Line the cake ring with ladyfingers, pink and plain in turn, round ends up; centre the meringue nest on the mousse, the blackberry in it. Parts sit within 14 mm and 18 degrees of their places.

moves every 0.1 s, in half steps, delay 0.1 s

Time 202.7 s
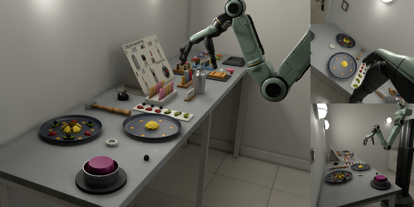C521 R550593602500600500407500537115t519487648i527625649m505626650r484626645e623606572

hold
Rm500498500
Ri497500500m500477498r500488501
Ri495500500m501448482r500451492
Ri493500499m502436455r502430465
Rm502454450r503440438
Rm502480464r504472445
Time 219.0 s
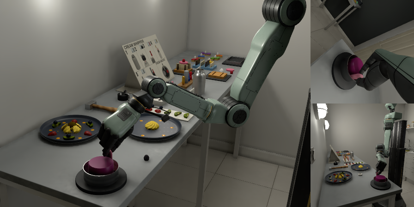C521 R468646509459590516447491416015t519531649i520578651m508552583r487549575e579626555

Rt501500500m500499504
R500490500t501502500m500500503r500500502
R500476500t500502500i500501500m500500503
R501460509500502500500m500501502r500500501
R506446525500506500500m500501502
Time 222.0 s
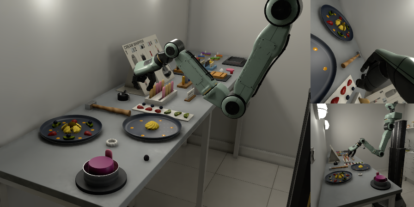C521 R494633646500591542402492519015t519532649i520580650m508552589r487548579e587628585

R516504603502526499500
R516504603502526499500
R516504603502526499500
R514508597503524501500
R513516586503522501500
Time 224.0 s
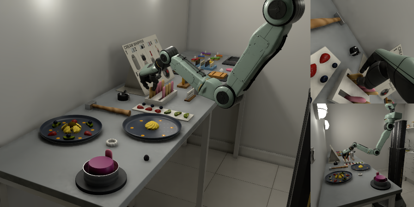C521 R501648683514590541413492549004t520540649i521574650m508552589r487548579e583624596

R500500500t500505500i501495500
Rt500505500i500495500
R500498500t500502499i500498499
R500486500t501505498i501495498m500500497r500500498
R500468500t501506498i501494498m500500496r500500496
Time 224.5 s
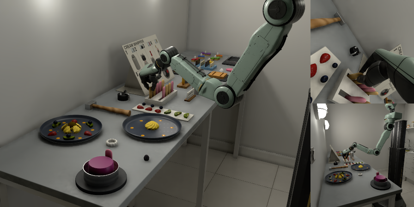C521 R501648683514590541413492549000t519543649i521570650m508552589r487548579e583624596

R500442500t501507498i501493498
R499422498m500500496r500500496
R497414488500496500500i501494498m500500496r500500497
R494420471499490498500m500500496r500500497
R488442442499480498500m500500496r500501497
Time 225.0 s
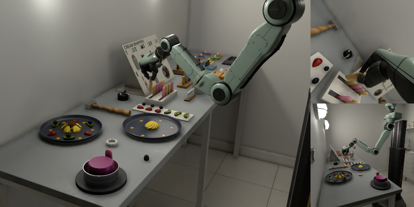C521 R500629681513590541412492546000t520544649i522569650m508552583r487548574e578621600

R483466414500470500500
R482482401500464500500m500501497r500501498
R480494398499462498500
R481498399499464498500r499501498
R479500400497464499500
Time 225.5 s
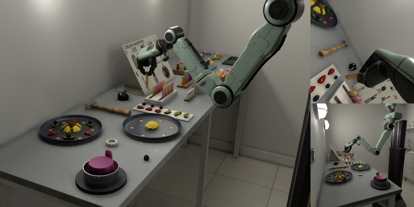C521 R494622654499590544401492515000t520544649i522569650m508554578r487550570e581625592

R479500400497462499500
R481500399498462501500
R480500398498462501500
R480500398499462498500
R479500400499462498500
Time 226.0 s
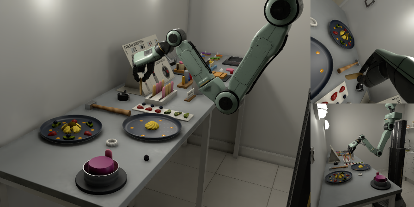C521 R488621629485590541402492483000t520544649i522569650m508554578r486550569e583627585

R479502400497462499500
R479502400497462499500
R479502400497464499500
R479502400498464501500
R479502400498462501500
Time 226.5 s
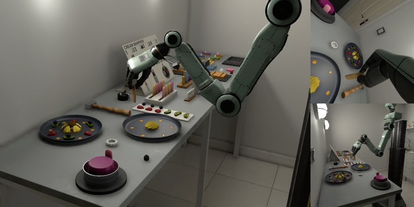C521 R482621601473590534414493450000t520544649i522569650m508554578r486550569e581627580

R479502400497462499500
R480502402497462499500
R480504402497462499500
R477502401498462501500
R477502401498462501500
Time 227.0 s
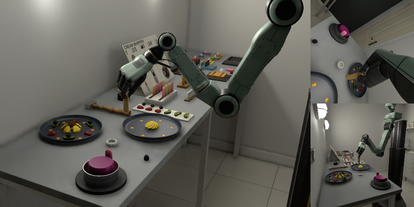C521 R475621571462590521439493421000t520544649i522569650m508554578r486550569e576626575

R479504403497464499500
R479504403497464499500
R479504403500462500500
R477502401500462500500
R477502401497462499500
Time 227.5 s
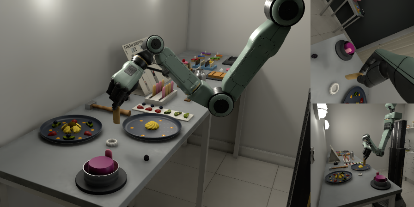C521 R468622543458590507471493405000t520544649i522569650m508554578r486550569e566621569

R477504401497464499500
R479504403498464501500
R478504406498464501500
R479504412498466501500
R484502435498474501500
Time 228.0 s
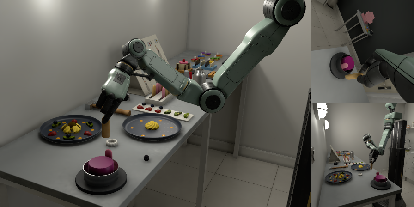C521 R463623519458590493501493400000t520544649i522569650m508554578r486550569e555613560

R489502460498484501500
R496500482
hold
hold
hold
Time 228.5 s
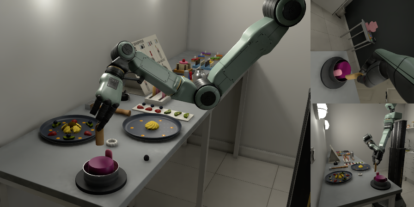C521 R461623511458590488511492401000t520544649i522569650m508554578r486550569e552611558

hold
hold
R500500500
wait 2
R499514503498498497500
R500530504495498496500
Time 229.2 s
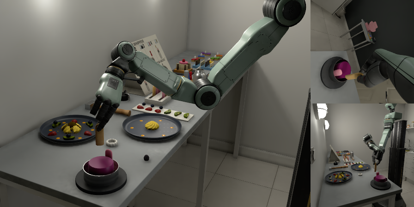C521 R461626511460591487512491401000t520544649i522569650m508554578r486550569e552611559

R500540504
R501544502
R501534497
R503526493
R501524495
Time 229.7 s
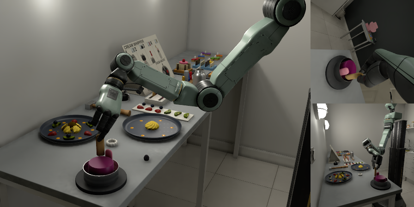C521 R461635511460591486512490401000t520544649i522569650m508554578r486550569e555614560

R500528500
R499532503
R499538503
R501534502
R501528502
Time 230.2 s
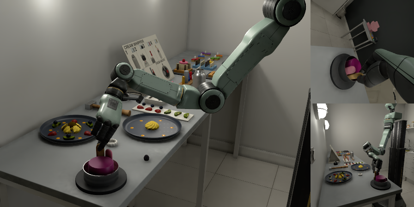C521 R461644511460591486512490401000t520544649i522569650m508554578r486550569e558615560

R500514500
hold
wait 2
R500502500t500503499i500497499
R500504500t499500500i500499500
Rt500499500i500501500
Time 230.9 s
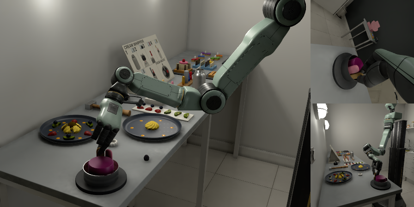C521 R461646511460591486512490401000t519544649i522569650m508554578r486550569e558616560

hold
Rt501499500i500501500
Ri500502500
Rt500495500i499505500m500500501r500500501
Rt500491500i499508500m500500502r500499505
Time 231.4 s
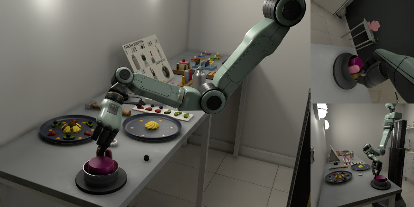C521 R461646511460591486512490401001t520542649i522571650m508554578r486550569e558616560

Rt500491500i499508500m500497505r500499507
Rm500498506r500499507
Rm500500504r501499505
R500498500m500500503r501499504
R500484500m500500503
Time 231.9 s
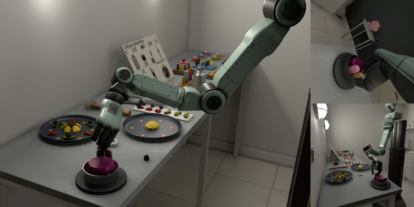C521 R461646511460591486512490401014t520532649i521580650m508552585r487548578e558616560

R502468503500502500500m500500503r500500501
R507450519500508500500m500500503
R512442539499514498500m499501502
R521456565501524497500m499501502
R528478588500532496500
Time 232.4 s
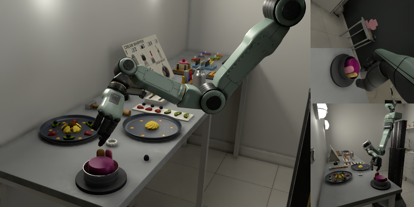C521 R464634520459591491500490401015t520532649i521580650m508552589r487548579e561617563

R533494597500536496500
R532498600500536496500
R534498601501536495500
R532498600501538495500
R531498601500538496500
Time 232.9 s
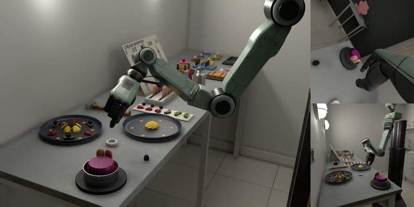C521 R472632545461592502470490405015t520532649i521580650m508552589r487548579e574625571

R532500602501538497500
R532500602500538496500
R531498601500538496500
R531498601500538496500
R532500602500538496500
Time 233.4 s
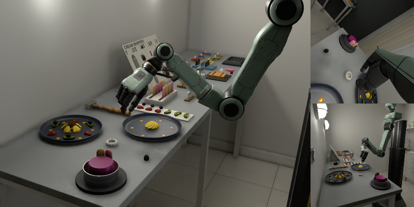C521 R481632573467593513438489422015t520532649i521580650m508552589r487548579e585629576

R530502603500538496500
R530502603500538496500
R530500603500538496500
R530500603499538498500
R532502602499538498500
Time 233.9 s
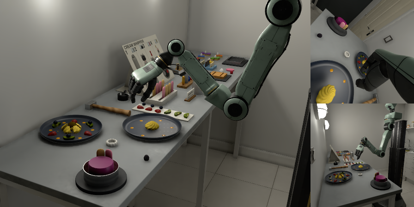C521 R491631601476595521414490449015t520532649i521580650m508552589r487548579e591630580

R532502602498538497500
R530502603498538497500
R530504603499538498500
R530504603499538498500
R530504603499538498500
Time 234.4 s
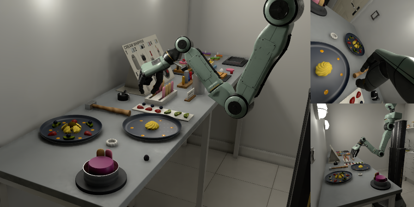C521 R500632629486596525402490483015t520532649i521580650m508552589r487548579e593630586

R530504603499538498500
R530504603497536499500
R531506605497538499500
R531504605499538498500
R530504603499538498500
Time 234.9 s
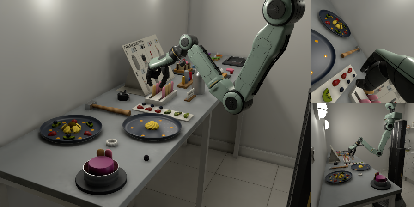C521 R509633658496597524402491519015t520532649i521580650m508552589r487548579e592628594

R530506603498538501500
R529514597498534501500
R526520585500530500500
R516526553500520500500
R507528526500510500500
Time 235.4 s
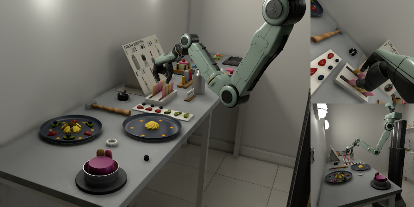C521 R518637683503598522413492548015t520532649i521580650m508552589r487548579e591625601

R501520509
hold
hold
hold
hold
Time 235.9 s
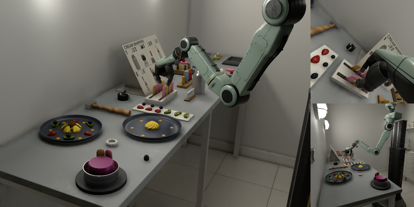C521 R518640685504598522414492550015t520532649i521580650m508552589r487548579e591625601

R498516501t500504500i500496500
R498530501t500506500i500495500
R498532501i500495500
R498528501t500505500i501495500
R500520500t500505500i501495500
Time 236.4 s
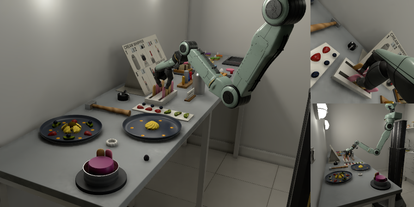C521 R518647685504598522414492550005t520539649i521574650m507552590r487548579e592626599

R502510499t500505500i501495500
Rt500505500i500495500
Rt500505500i500495500
Rt500503500
Rt500504498i501496498m500500499
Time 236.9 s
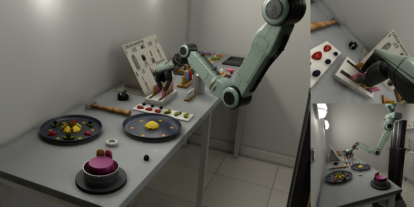C521 R518648685504598522414492550000t520543649i521569651m507553590r487548579e593626599

Rt500507497i501493497m501500496r500500497
Ri501494498r500500496
R500498500t501508498i501493498m500500496
R499484498m500500496r500500497
R500466500m500500496r500500497
